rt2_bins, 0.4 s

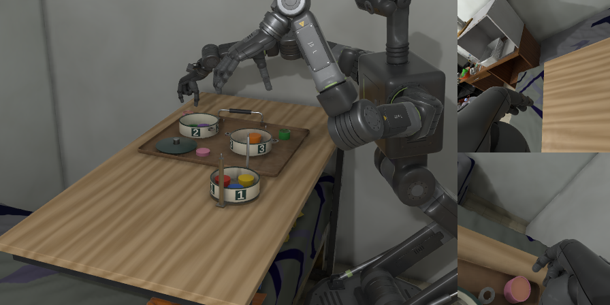R 640 -574 83, -1 0 -100, 74 -67 -1, 36, tips 16 11 125, 15 82 125, 7 44 75, -10 40 66, -21 39 60. L 525 317 424, 0 0 -100, -100 0 0, 96, tips 15 12 123, 21 -106 124, 4 -106 125, -13 -107 122, -28 -104 102. Base. Camera 672 1602 832, -8 -91 -41, -100 9 1

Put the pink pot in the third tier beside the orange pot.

0 131 118 121 128 128 129 157 128 128 128 128 128 128 128 128 128 128 128 128 128 128 128 128 128 128 128 128 128 0 128 128 128 128 128 128 128 128 128 128 128 128 128 128 128 128 128 128
